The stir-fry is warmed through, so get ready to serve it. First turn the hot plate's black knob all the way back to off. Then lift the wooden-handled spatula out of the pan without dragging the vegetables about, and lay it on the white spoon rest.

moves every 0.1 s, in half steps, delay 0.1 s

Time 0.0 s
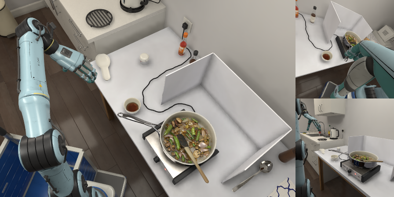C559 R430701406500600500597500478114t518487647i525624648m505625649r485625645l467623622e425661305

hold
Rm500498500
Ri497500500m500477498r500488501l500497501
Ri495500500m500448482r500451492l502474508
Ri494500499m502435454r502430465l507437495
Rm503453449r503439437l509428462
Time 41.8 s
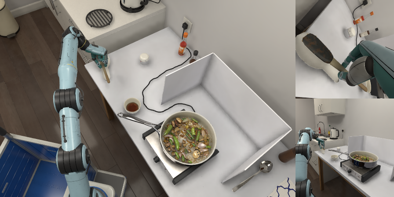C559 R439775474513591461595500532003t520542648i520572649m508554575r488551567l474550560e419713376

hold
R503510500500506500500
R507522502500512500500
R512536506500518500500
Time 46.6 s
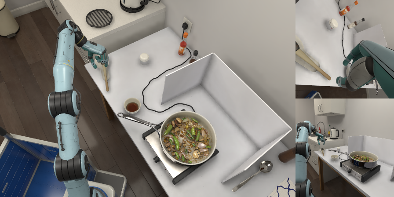C559 R441754458508591460598500520024t518526648i518585649m508551588r488548579l474547571e421698363

hold
hold
hold
hold
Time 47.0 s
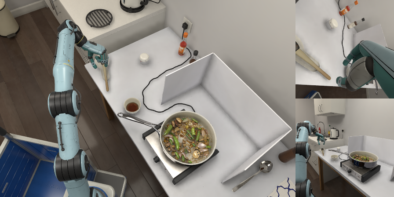C559 R441754458508591459598500520024t518526648i518585649m508551588r488548579l474547571e421698363

hold
hold
hold
hold
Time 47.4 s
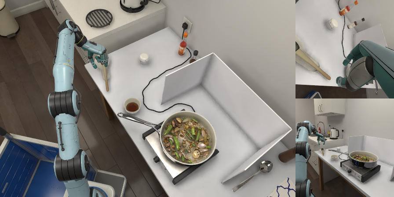C559 R441754458508591459598500520024t518526648i518585649m508551588r488548579l474547571e421698363

hold
hold
hold
hold
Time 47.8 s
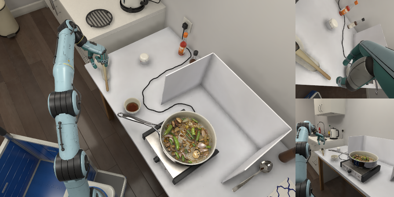C559 R441754458508591459598500520024t518526648i518585649m508551588r488548579l474547571e421698363

hold
hold
hold
hold
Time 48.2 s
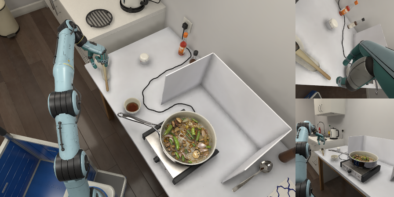C559 R441754458508591459598500520024t518526648i518585649m508551588r488548579l474547571e421698363

hold
hold
hold
hold
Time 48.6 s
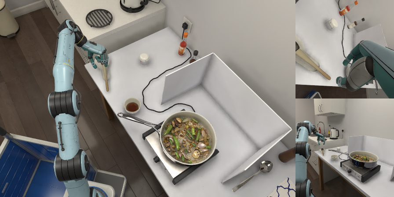C559 R441754458508591459598500520024t518526648i518585649m508551588r488548579l474547571e421698363

hold
hold
hold
hold
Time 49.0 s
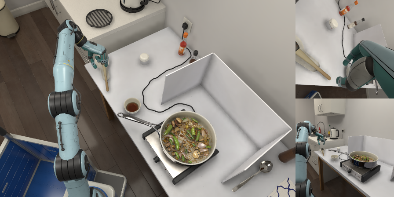C559 R441754458508591459598500520024t518526648i518585649m508551588r488548579l474547571e421698363

hold
hold
hold
hold
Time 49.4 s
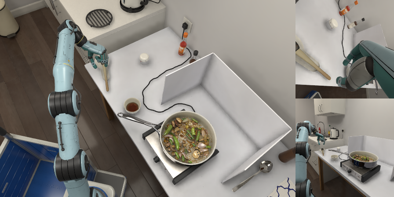C559 R441754458508591459598500520024t518526648i518585649m508551588r488548579l474547571e421698363

hold
hold
hold
hold
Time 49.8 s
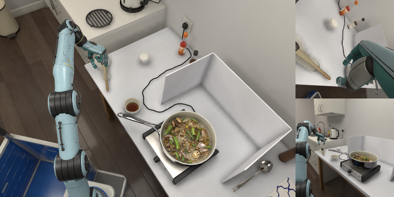C559 R441754458508591459598500520024t518526648i518585649m508551588r488548579l474547571e421698363

hold
hold
hold
hold
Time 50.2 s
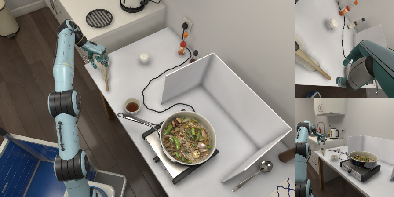C559 R441754458508591459598500520024t518526648i518585649m508551588r488548579l474547571e421698363

hold
hold
hold
hold
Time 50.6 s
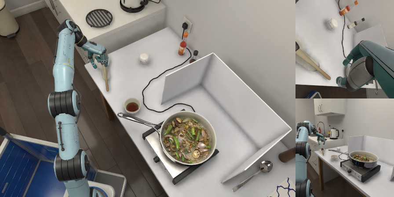C559 R441754458508591459598500520024t518526648i518585649m508551588r488548579l474547571e421698363

hold
hold
hold
hold
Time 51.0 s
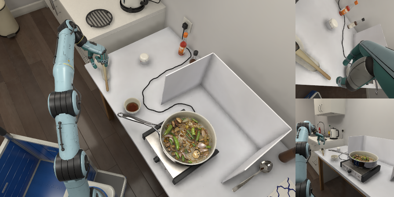C559 R441754458508591459598500520024t518526648i518585649m508551588r488548579l474547571e421698363

hold
hold
hold
hold
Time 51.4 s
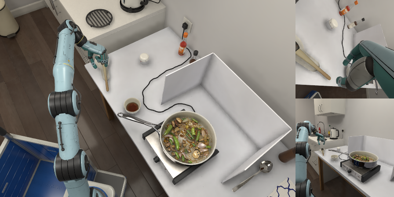C559 R441754458508591459598500520024t518526648i518585649m508551588r488548579l474547571e421698363

done
